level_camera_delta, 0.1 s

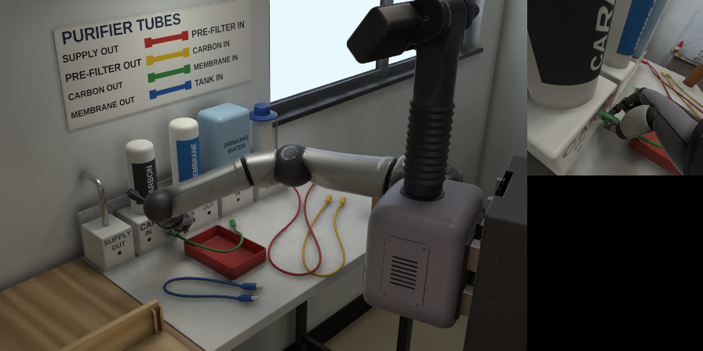R -230 726 1251, -36 86 36, 67 -2 74, 1, tips 11 31 104, 14 52 105, 6 38 53, -9 37 47. Base. Camera 767, 0 42 91, 100 1 0

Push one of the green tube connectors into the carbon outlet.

R500501500500500500501t500498500i499501500m500500500r500500500 B500500500
